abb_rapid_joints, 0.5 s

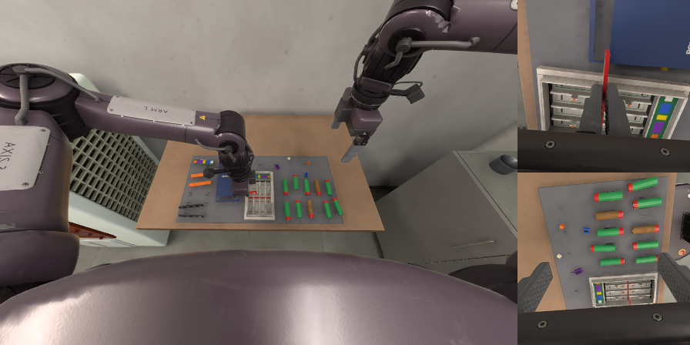R joints 138 45 -126 113 -78 30 61, 445 -224 268, 0 0 -100, -100 0 0, 110. L joints 97 24 -112 111 -67 -1 87, 390 49 66, -1 -5 -100, 100 3 -1, 4. Torso joints 804. Base. Head 0 58. Camera 125 -1 620, 53 0 -85, 0 -100 0
T_ROB_R: MoveAbsJ [138.1,44.8,-126.0,112.7,-78.2,29.9,60.6], vmax, fine, tool0;
T_ROB_R: g_MoveTo 110.0;
T_ROB_L: MoveAbsJ [96.6,23.7,-112.0,111.1,-67.0,-0.8,87.5], vmax, fine, tool0;
T_ROB_L: g_MoveTo 3.6;
Set_torso [804.0];
Set_base [0.0,0.0,0.0];
Set_head [-0.1,58.0];

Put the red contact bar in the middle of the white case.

T_ROB_R: MoveAbsJ [138.0,44.7,-126.0,112.8,-78.1,29.8,60.8], vmax, fine, tool0;
T_ROB_L: MoveAbsJ [94.3,14.2,-110.3,104.4,-66.6,-0.6,88.5], vmax, fine, tool0;
T_ROB_L: g_MoveTo 0.0;
Set_base [0.0,0.1,0.0];
